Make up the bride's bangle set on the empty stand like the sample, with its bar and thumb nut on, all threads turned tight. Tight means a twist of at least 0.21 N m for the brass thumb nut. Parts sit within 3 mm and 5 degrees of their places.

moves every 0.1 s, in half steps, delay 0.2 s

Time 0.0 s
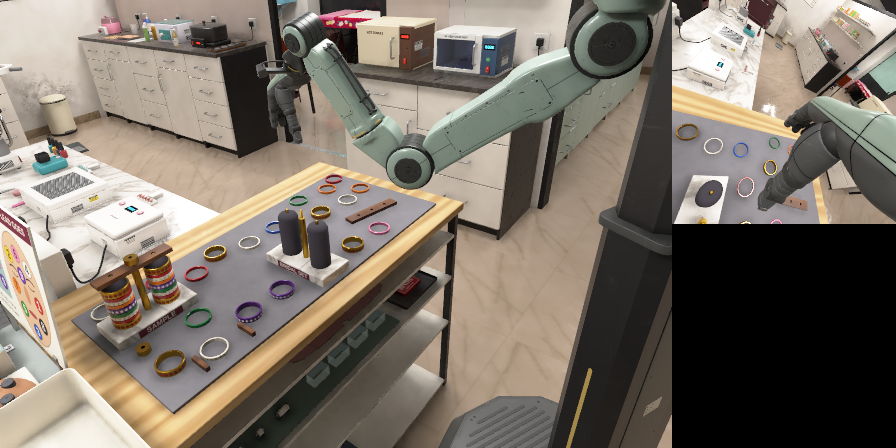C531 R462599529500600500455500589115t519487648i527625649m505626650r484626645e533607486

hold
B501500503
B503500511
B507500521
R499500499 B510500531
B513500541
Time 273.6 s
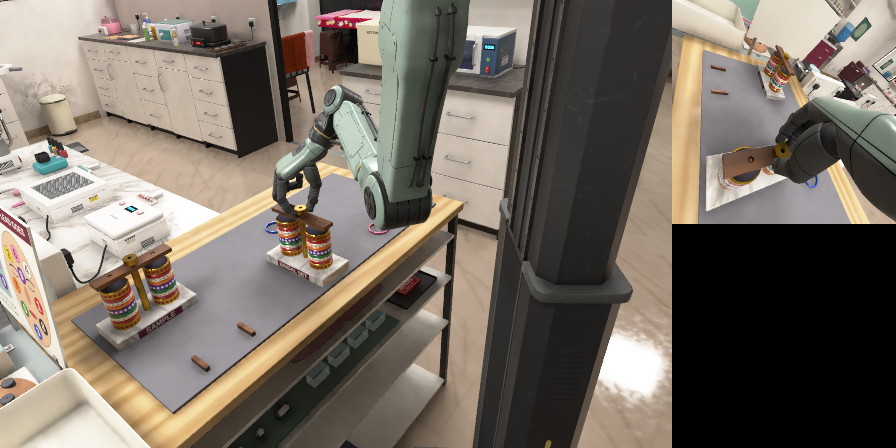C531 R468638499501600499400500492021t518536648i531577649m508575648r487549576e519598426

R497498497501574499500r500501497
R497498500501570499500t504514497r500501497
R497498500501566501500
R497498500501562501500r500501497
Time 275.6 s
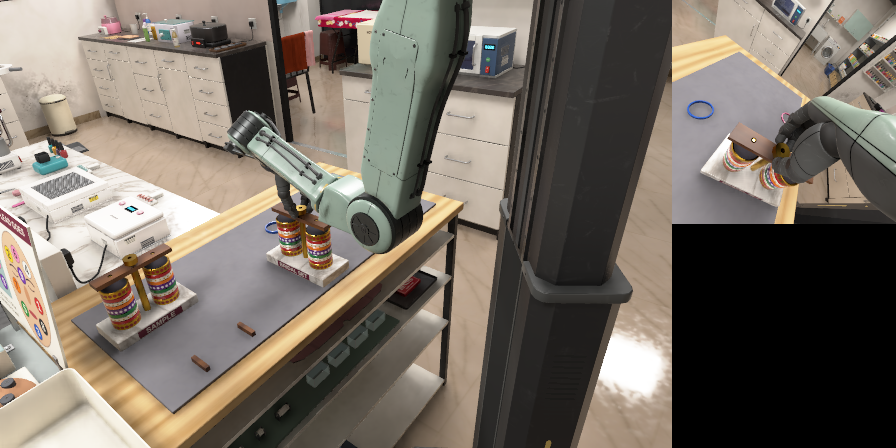C531 R468638499499600500570500572020t519536648i531577649m508574649r487552568e512599416

R497498506500484497500t501504499i500498499m500499499
R497498506500460497500t500499500i500501500m500501500
R497498506500436500500
R497498503501424501500i500502500m500501500
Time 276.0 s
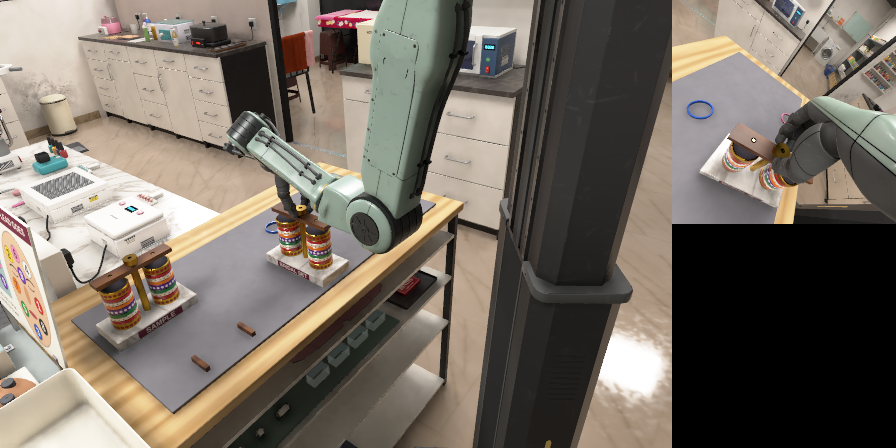C531 R468638499501600500567500574021t519536648i531577649m508574649r487552568e512599416

R499498501501424501500t500501500i500502500m500501500
R503498500501430501500t500499499i500504500m500503500
R503500500501436501500t499499499i500502500m500503500
R501500501501438501500t499499499
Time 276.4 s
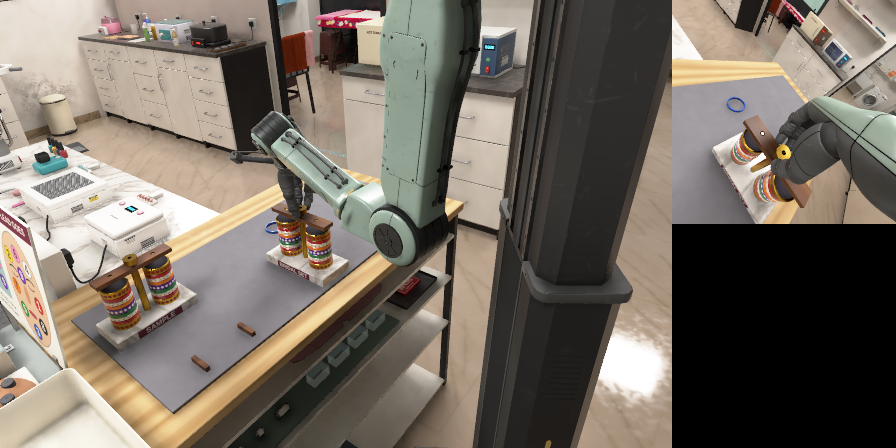C531 R468638499501600500520500598026t520533649i531578649m508576649r487552568e522601407

R500500500500440500500i500499500
R500500500500442500500t499500500
R500500500501444501500m500501500r500499502
R500500500500442503500
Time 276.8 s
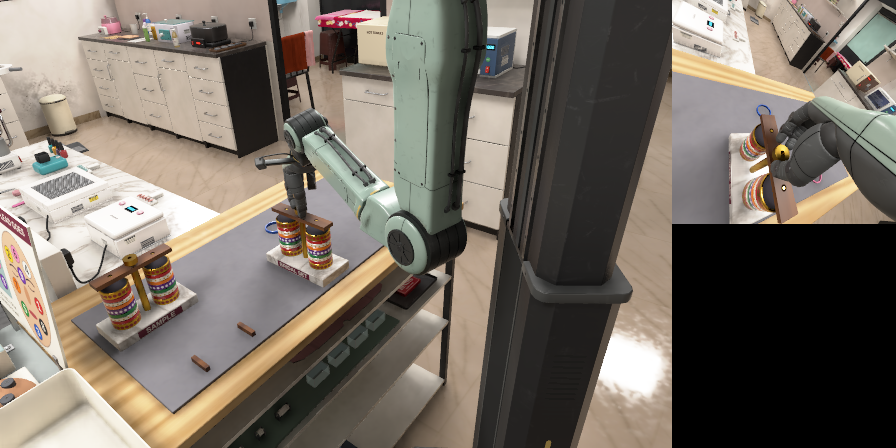C531 R468638499501600500473500596030t519531648i531580649m508579649r487552568e526601402

R503500500499442501500r500499502
R501500501500442500500t500501500
R500502503500440500500t501500500r500499501
R500502500499434499500i500501500m500501500r500499504
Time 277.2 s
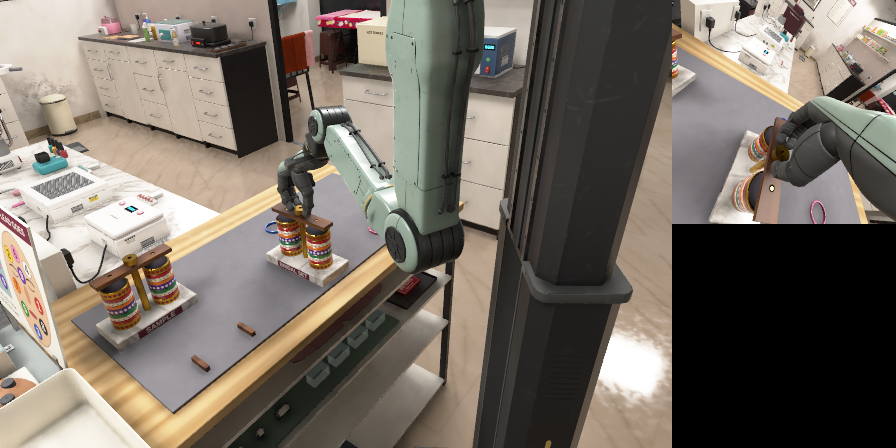C531 R468638499500600501434499575030t518531648i531580649m508580649r487551570e525601403

R500500500499430499500r500499504
R500500500500426500500i500501501r500499504
R501500501499424499500
R501500501499422499500
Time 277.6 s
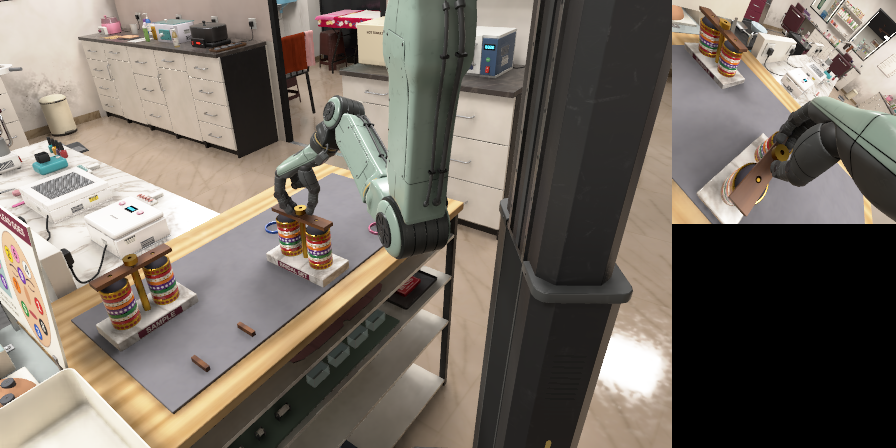C531 R468638499500600501406500535031t519531648i531580649m508581649r487550573e522600413

R500500500497422500500m500500501r500500502
R500500500497430500500i500501500m500501501r500499503
R500498500499446499500r500499504
R500498500499464499500
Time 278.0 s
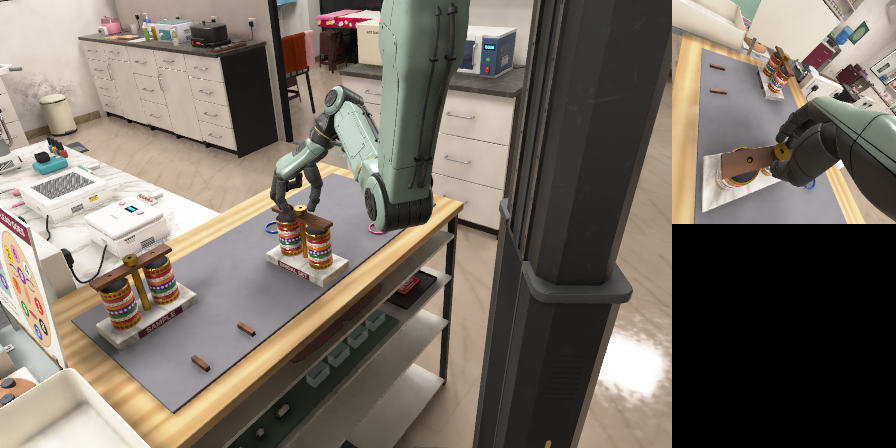C531 R468638499499600501403499477032t519530648i531581650m508581649r487549575e518597429

R500500497499484499500
hold
hold
R500500500
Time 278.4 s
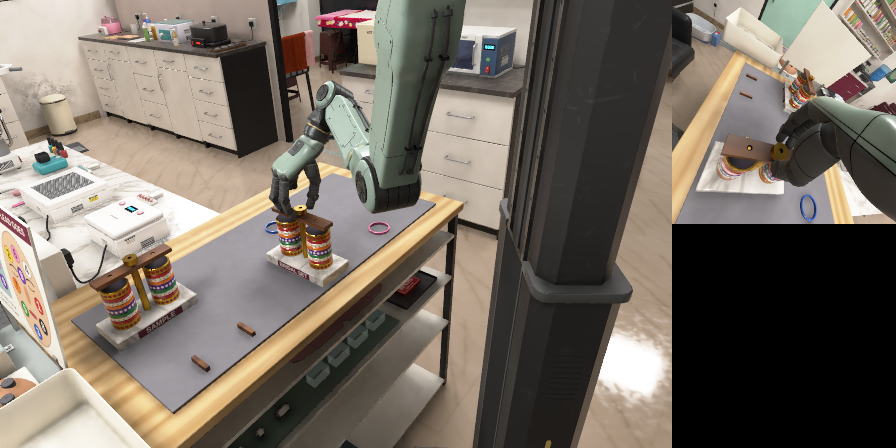C531 R468638500499600500413499450032t519530648i531582650m508582650r487548579e516595438

Rt500502501i500496500m500497500
R501502499500504497500t500505501i500495500m500495500
R501502499500508497500t500509500i500495500m500495500
R501500499499512499500t500506500i500494500m500495500
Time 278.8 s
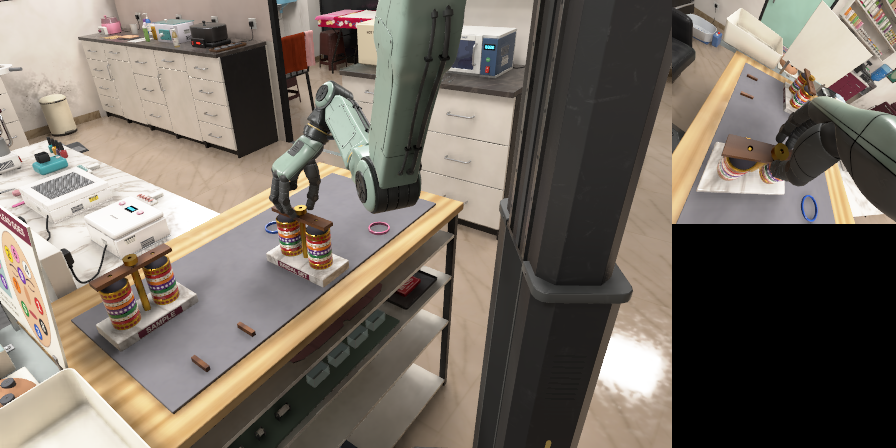C531 R468638499499600500413499451030t519531649i531580650m508580650r487548579e515595438

R500500500500526500500t500500499i500495500m500495500
R499500499500552500500t501504499i499498499m500499499
R500500497501570499500t502511497i499497498m500497498r500500498
R501500499501576499500t503517496i499495498m500495497r500500496
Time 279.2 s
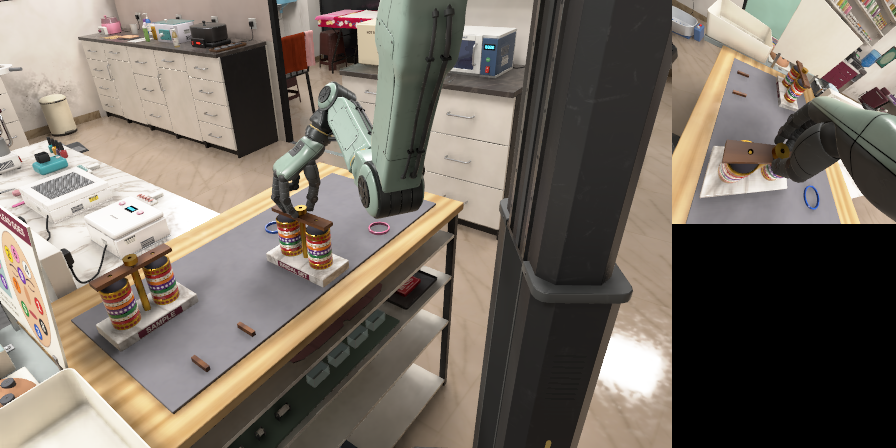C531 R468638499501600499406500466023t518533649i531575651m508575650r487548579e516596435

R500500500501576501500t503518495i499494498m500494497
R500498500501574501500t503516496r500500496
R497498500501572501500i498493498m500494498r500500497
R497498500503570500500r500500497
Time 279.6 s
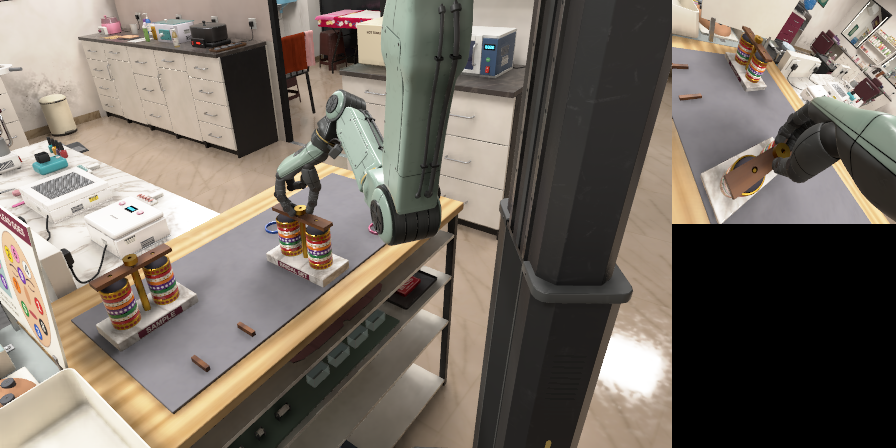C531 R468638499501600499403501523020t518536648i531575650m508576649r487548576e521600419

R497498500503566500500r500501497
R499498501503562500500
R499498501501560501500t504516496r500501497
R499498501500558500500
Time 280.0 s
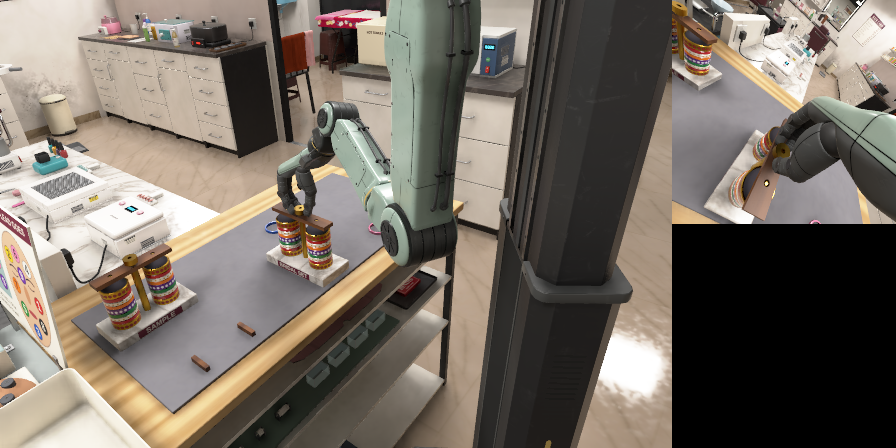C531 R468638499500600499427501568020t518536649i531575650m508575649r487549572e524601406

R499498501501558499500r500501497
R499498501501558499500
R499498501500558500500
R497498503500560500500r500502499
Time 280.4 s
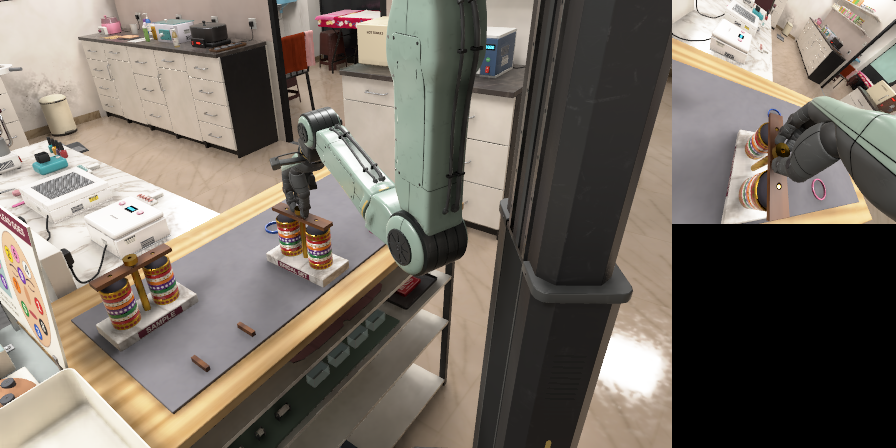C531 R468638499500600499464501593020t519536649i531575650m508575649r487550568e526601401

R497498503501562499500
R499498501501566499500
R499498501500568500500
R497500503499572499500
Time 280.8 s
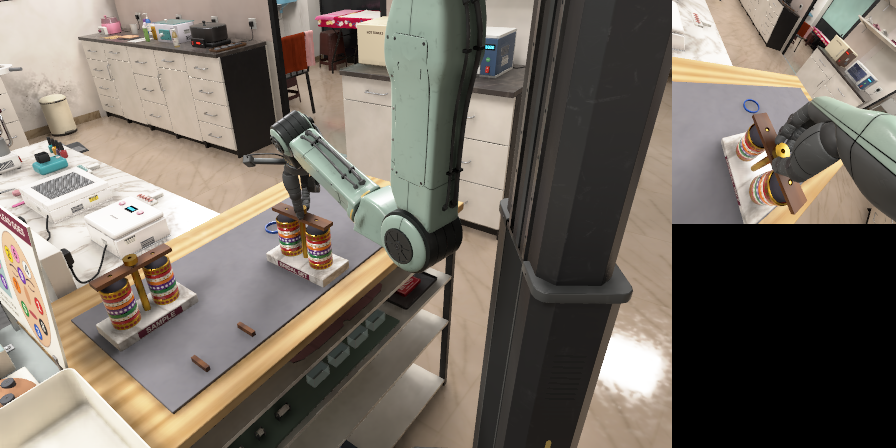C531 R468638499499600500509500600020t519536649i531575650m508575649r487552567e525601404

R497498503499570499500
R500498503499556499500
R500498503499540499500
R500498503499520499500
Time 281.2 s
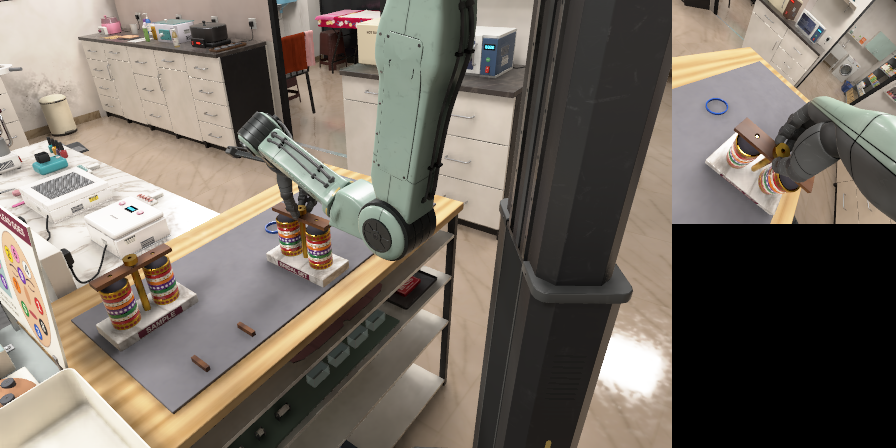C531 R468638499498600500557501582020t518536649i531575650m508575649r487552567e517600412

hold
R500498503499500499500
hold
R500498503499498499500t503511498i499496499m500496499
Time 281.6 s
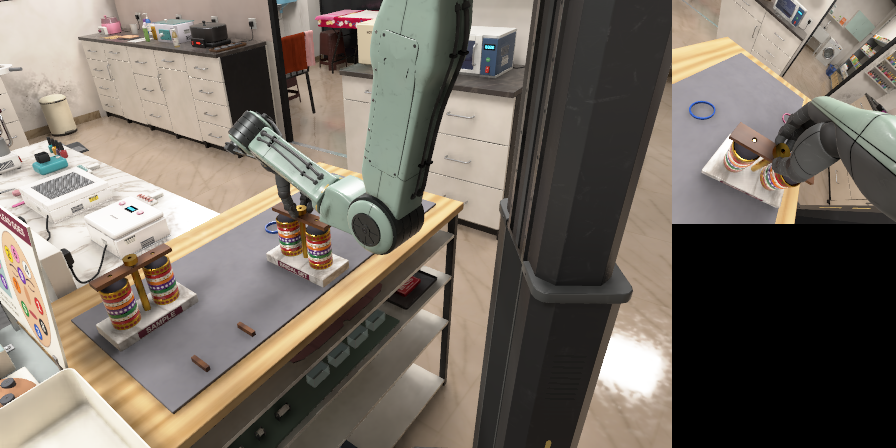C531 R468638499499600500568501574020t518536649i531575650m508575649r487552567e512599415

R500498503500494497500t501502500i500499500m500499500
R499498504498480496500t500499500i500501500m500501500
R497498503499454499500
R499500501499432499500i500501500m500501500
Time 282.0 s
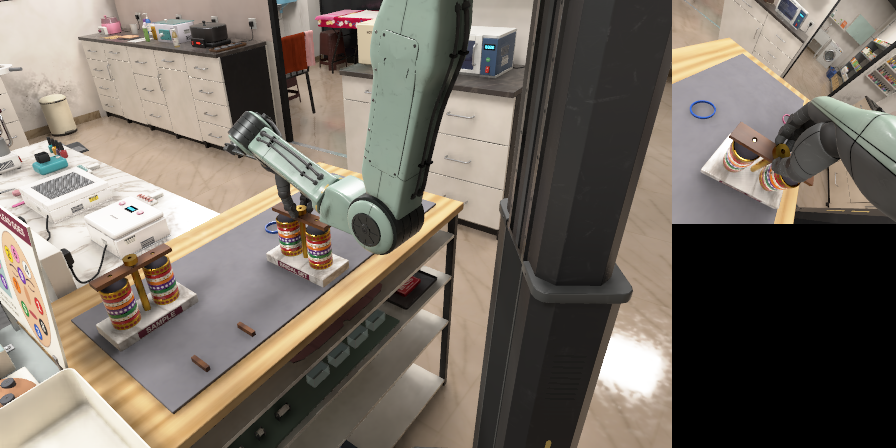C531 R468638499500600500565500576022t518535649i531575650m508575650r487552567e512599415

R501500499500426500500t500500499i500502500m500501500
R504500498500426500500t499498499i500504500m500504500
R504500498500430500500t499496499i500505500m500505500r500498505
R500500500501436501500r500497507
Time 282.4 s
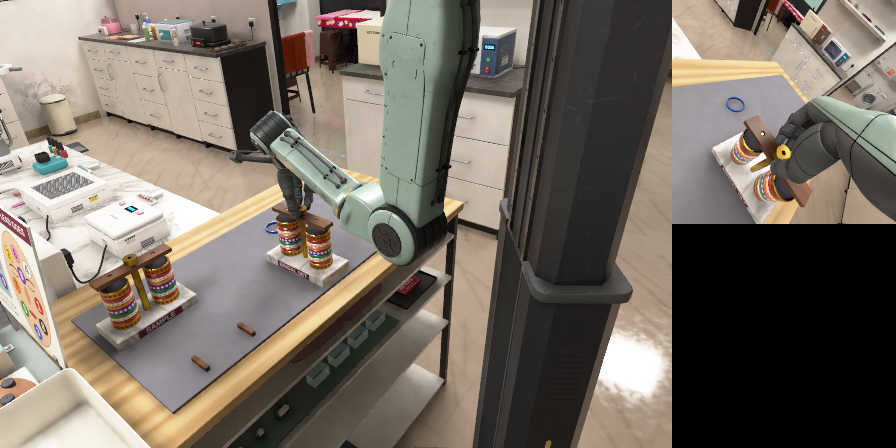C531 R468638499501600500522500598026t519532649i531577650m508577650r487552567e520601408

R500502500501438501500t501499500r500497509
R500502500500442500500r500499507
R500500500500444500500r500499505
R501500499500442500500r500500503
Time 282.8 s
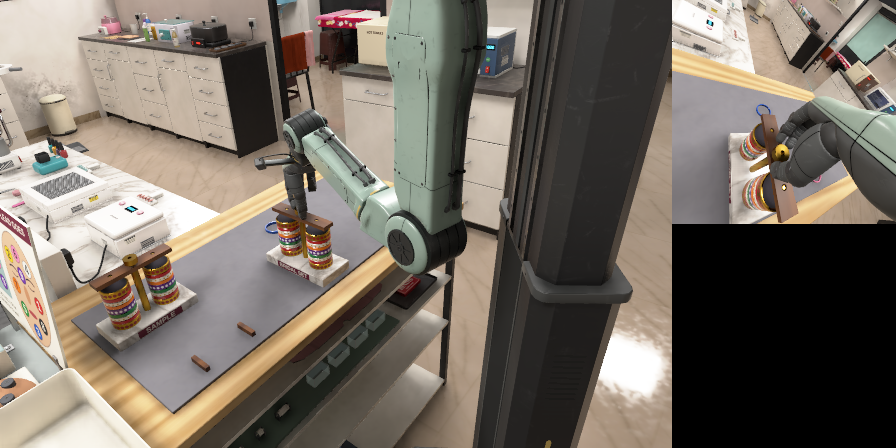C531 R468638499501600500473500596033t519529648i531581650m508582650r487549575e526601402

R501500499500442500500
R500500500499444501500
R501500501499440501500
R501500501500436500500
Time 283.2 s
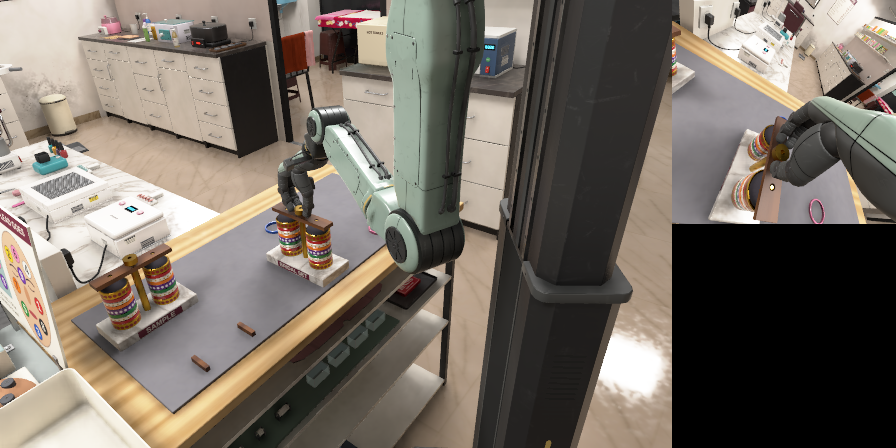C531 R468638499501600501435500576033t519530648i531581650m508582650r487549579e526601402

R500500500500432500500
R500500500499428499500
R501500501499424499500
R501502501499424499500
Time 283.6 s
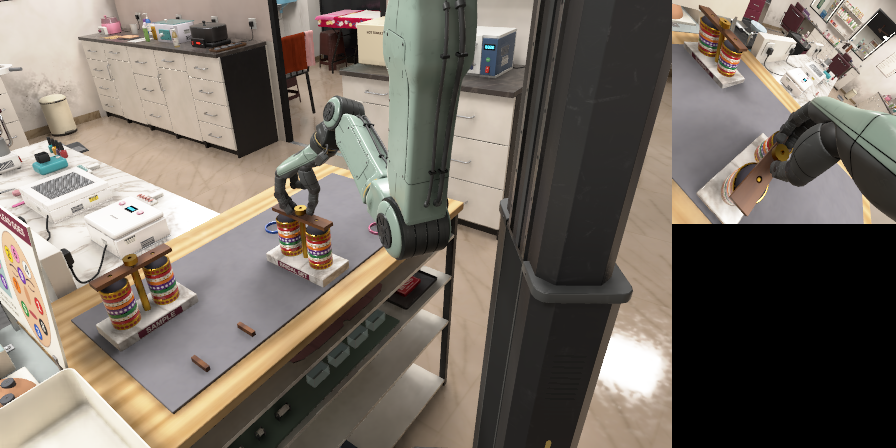C531 R468638499500600501406500535033t519530648i531581650m508582650r487549579e523601411

R500502500499424499500
R500500500499424499500
R500498500497436500500
R500498500497454500500
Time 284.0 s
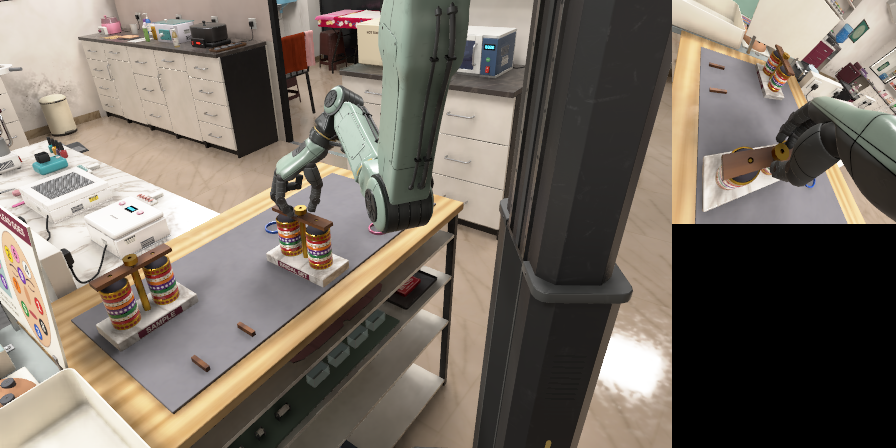C531 R468638499500600502402500478033t519530648i531581650m508582650r487549579e519598426

R500500500499474499500
R500500497499490499500
R500500497
hold
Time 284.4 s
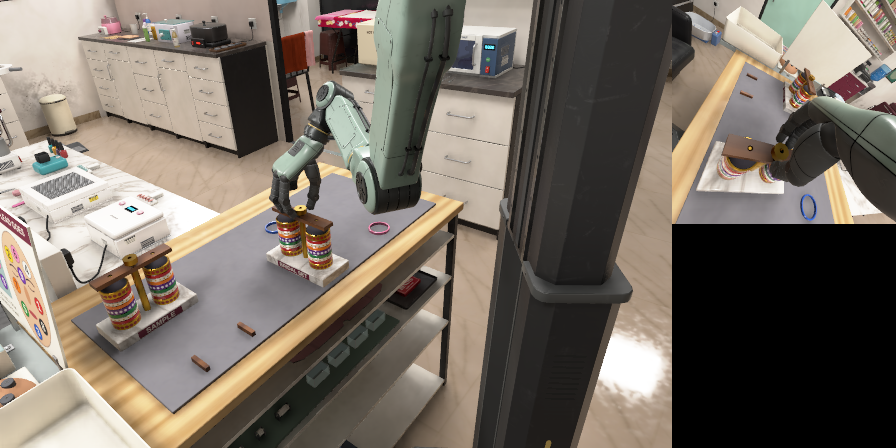C531 R468638499499600501413499450033t519530648i531581650m508582650r487549579e516595437

Rt500501500i500499500m500499500
R500502500500502497500t500504500i500496500m500495500
R500502500500506497500t500508500i500492500
R500502500499510499500t500510500i500495500m500495500
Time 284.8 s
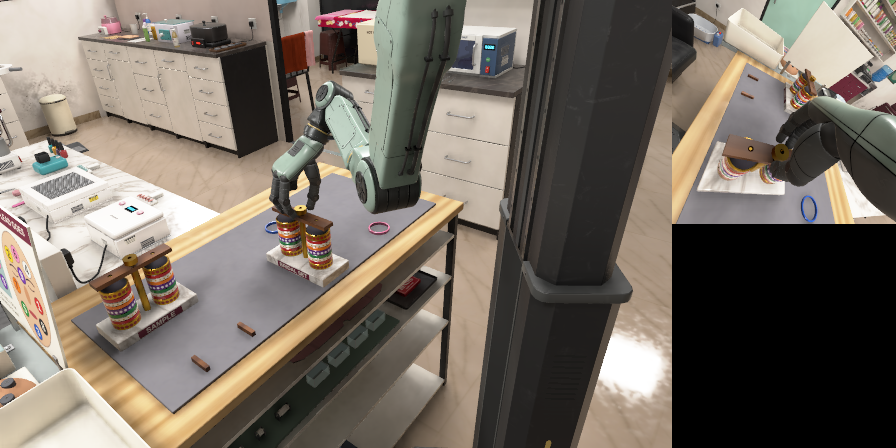C531 R468638499499600500413500450032t519530648i531581650m508581650r487549579e516595437

R501500499500516500500t500499500i500495500m500495500
R500500497500536500500i500500499m500495500
R499502499500560500500t501506498i499496499m500498499
R500502500500572500500t502515497i499495499m500497498r500500497
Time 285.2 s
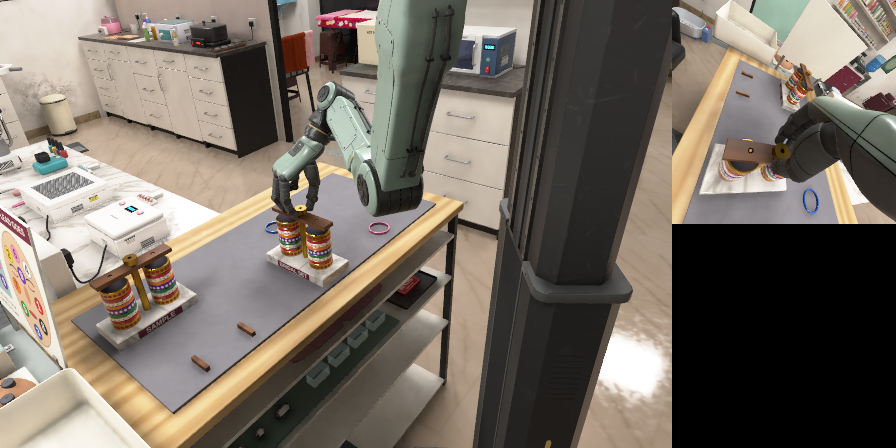C531 R468638499500600500408500460024t518533649i531576650m508576650r487549579e516595436

R501500499500574500500t502519495i499493498m500495497
R501500499501576499500r500500496
R500500500503576500500t506516496i499492498r500500497
R497500500501574501500t510516497i498492498m500494498r500500497
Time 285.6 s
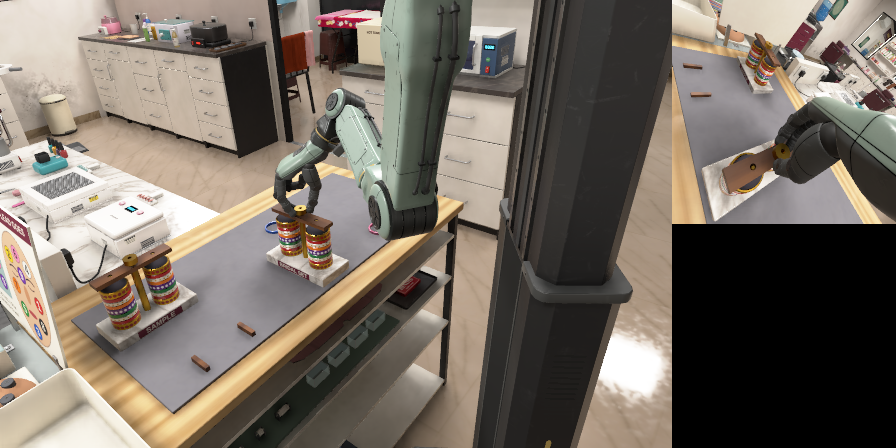C531 R468638499501600499401501512020t515535648i531575650m508575649r487549577e520599422

R499500499500572500500t514515497r500500497
R498500496500568500500i498491498r500501497
R497500494501562501500
R496502496501558499500i498489497m500498499r500501497
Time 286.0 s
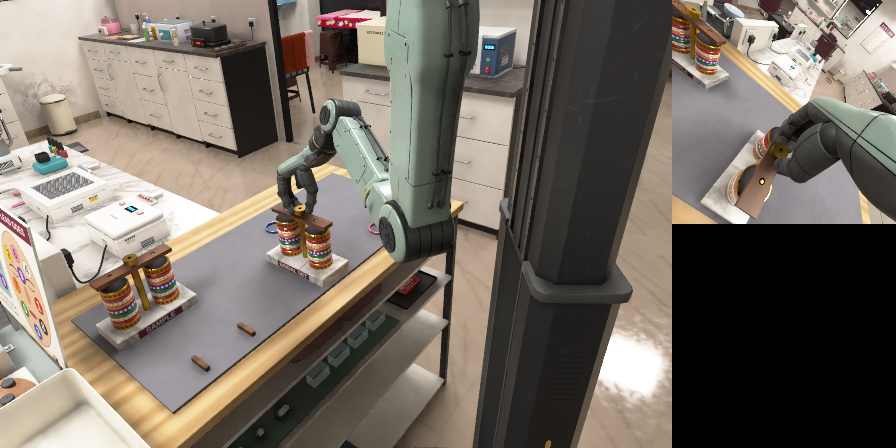C531 R469638500501600499422501563018t516537648i531575650m508572649r487549573e523601408

R494502497501550499500
R494502497500538500500r500501497
R496502499500520500500
hold
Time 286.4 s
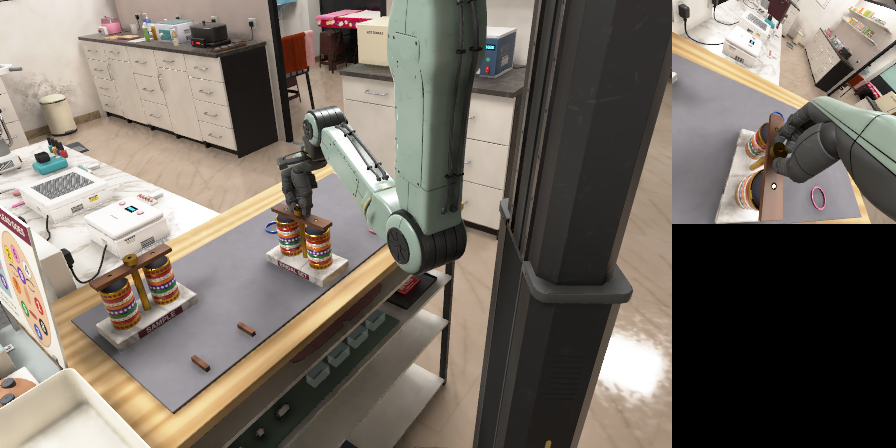C531 R469638499500600499453501588018t517536648i531575650m508572649r487550569e526601402

hold
R493500499m500499499r499501499
R490502496501494499500t504507499i499495499m500499500r500501500
R487502496501486499500t500499500i500501500m500500501r500500501
R487502496500468500500m500501500r501499501
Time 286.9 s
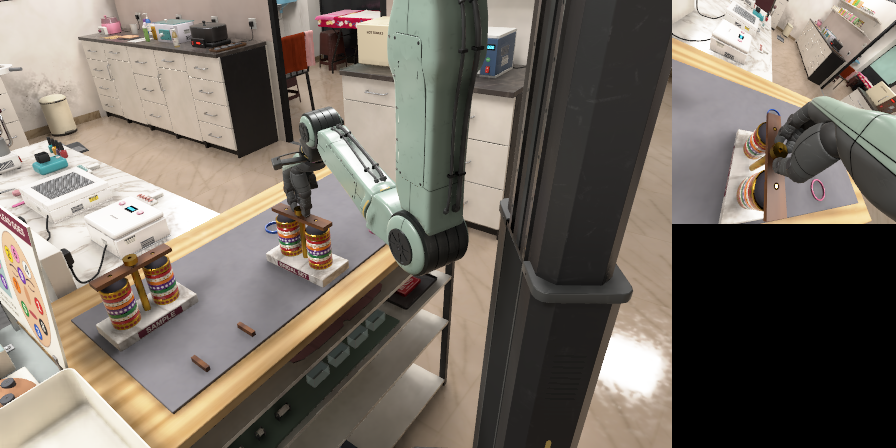C531 R469638499500600499458500591018t517536648i531575651m508572649r487551568e526601401

R491504497499450499500r500499500
R496502499499440499500t502501500i500502500m500500499
R499502499500436500500t501500500i500503500m500500499
R499502499499434501500t501497499i500507500m500505499r500500501
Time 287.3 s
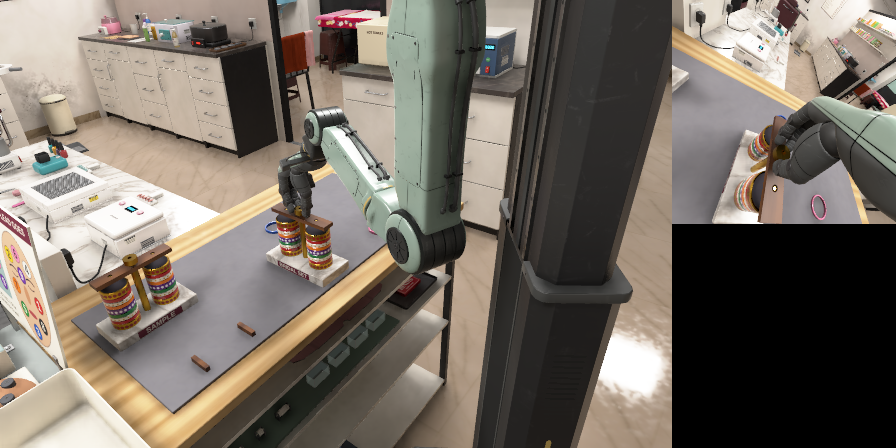C531 R467638499501600500439500579023t516533649i531576650m508575649r487551568e526601402

R497502500499430501500t501496499i500508500m500507500r500499506
R499502501500426500500t502496499m500507500r500498507
R500500503500424500500t502498500i500502499m500503501r500498508
R501500501499424499500i500498500r500499506
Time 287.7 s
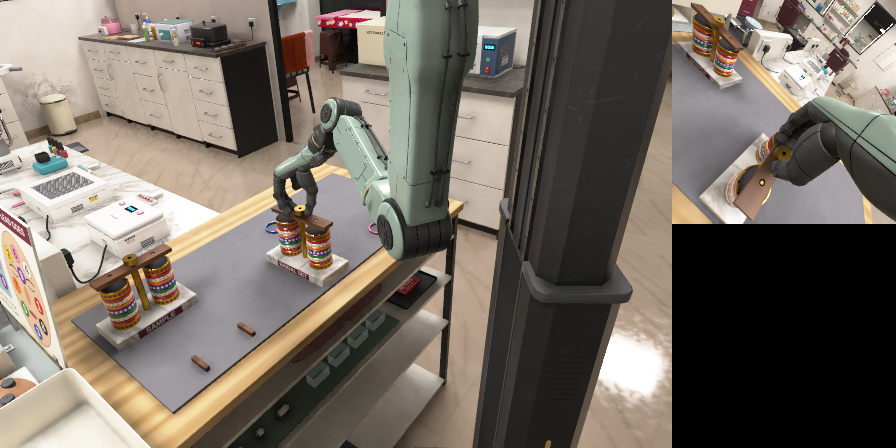C531 R467638498500600500408500539031t518530648i531582650m508579649r487550570e522600411

R501500501499424499500r500500504
R501500501499426499500i500499500r500500503
R500500500499440499500t500502500i500498499m500499500r500500501
R499498501497456500500t500508499i499496499m500497499r500500498
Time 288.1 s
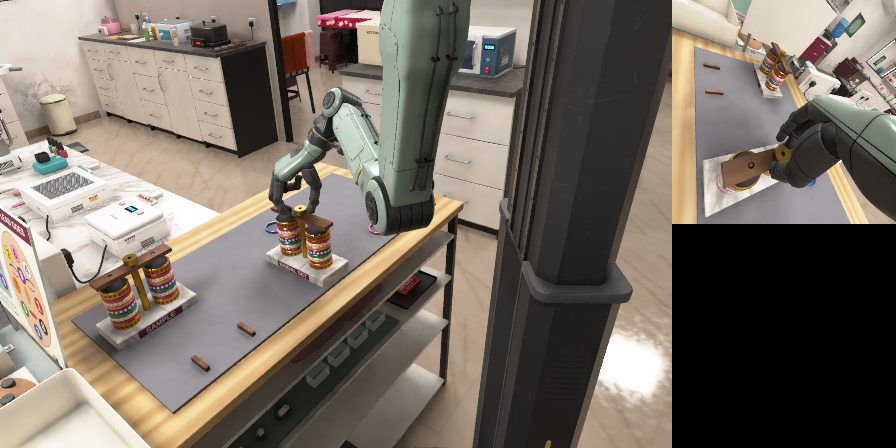C531 R467638499500600501402500482036t520528648i531583650m508582649r487548578e519598427

R500498500499476499500t499502500i500499500m500500501r500501500
Rt499502500m500499500r500501500
R499500499500500500500t499500501i500502501m500502501r500500502
Rm500501500
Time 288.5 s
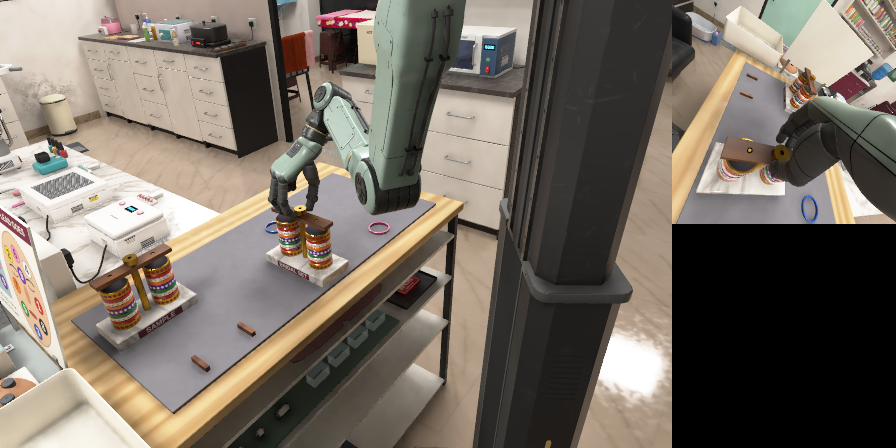C531 R467638499500600501413500450031t521530648i530580649m508580649r487548578e515595437

Rt499501500
hold
hold
hold
R503500503499504499500t499502500i500496500m500498500
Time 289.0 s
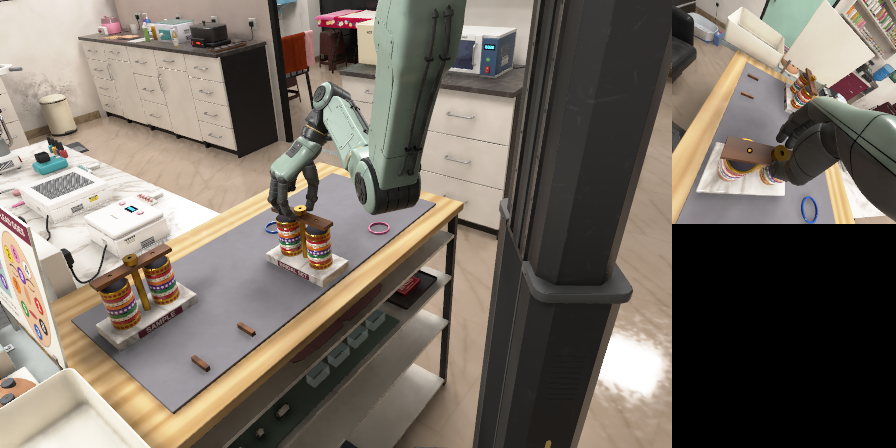C531 R467638499500600501413500450034t520529649i530582650m508582650r487548580e515595437

R504500504499506499500i500493500m500494500
R504500504500510500500t500501500m500491500
R501500501500518500500i500493500m500500499
R501502501500534500500t500503499i500498499m500497498
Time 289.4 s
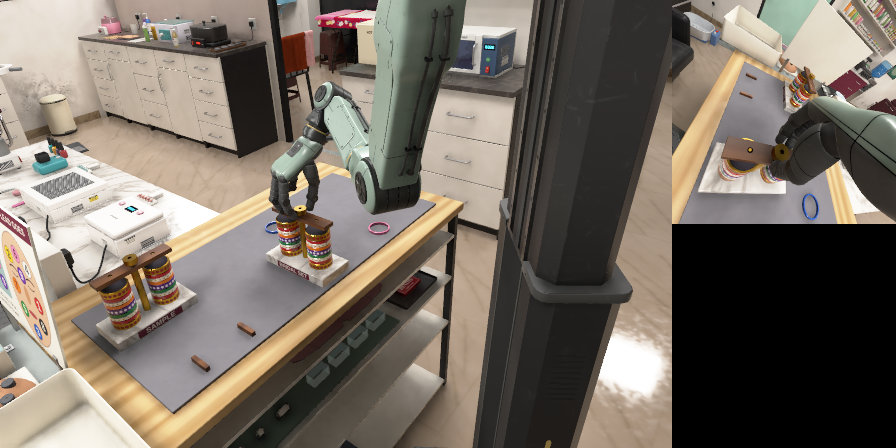C531 R468638499500600500412500453029t519531649i530577650m508581651r487548580e515595437

R503502503500548500500t501509498i500497498m499495497r500500498
R501500501500554500500t501509498m500495499r500500496
R500500500500556500500t501508499i499496499
R500500500501556501500t501507499i499494499m500497500r500500496
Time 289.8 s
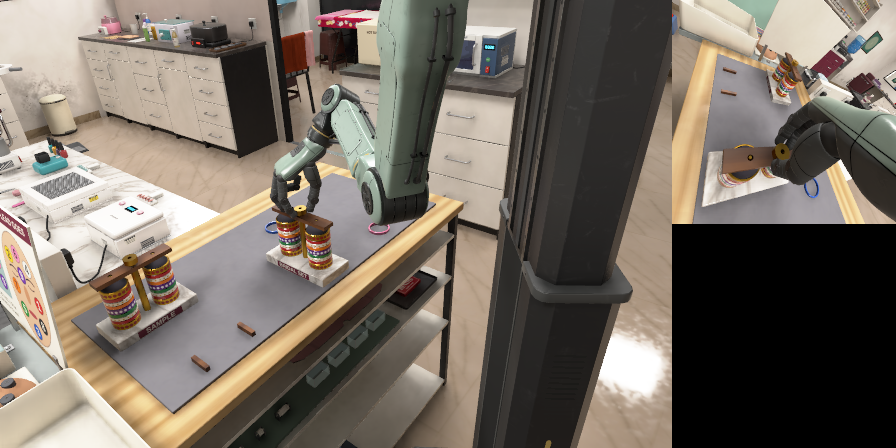C531 R468638499500600499402500479023t519534648i531575650m508577649r487549579e518597431

R500500500503556500500t502509498m500497499r500500497
R499500501501556499500t502510498i499492498m500496499r500500497
R499500501500556500500t502512497i498491497m500495498r500501497
R500500503501554501500t503513497m499494498r500501497
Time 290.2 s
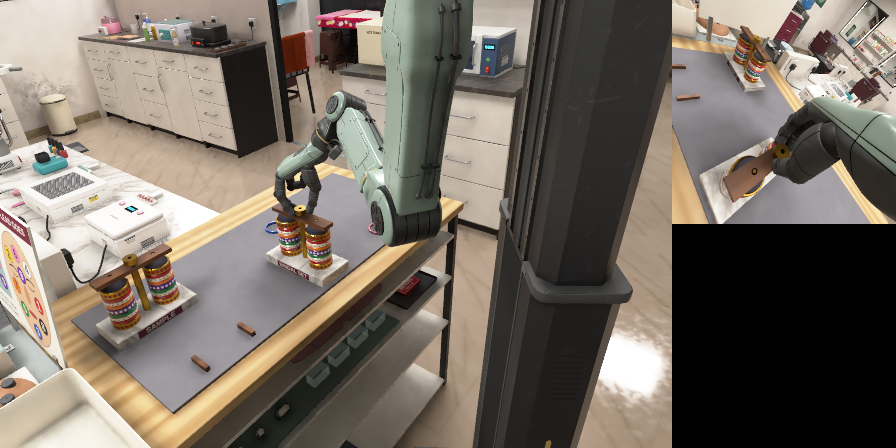C531 R468638499500600499403500522021t519535648i531575650m508576649r487549574e521600419

R500500503503554500500t505515497i497491498r500501497
R500500506503546500500t508515497i497492498m500492498
R502500507503532500500t510516496i497492498m500491497r500501498
R503500508501518499500t511517495m500490496
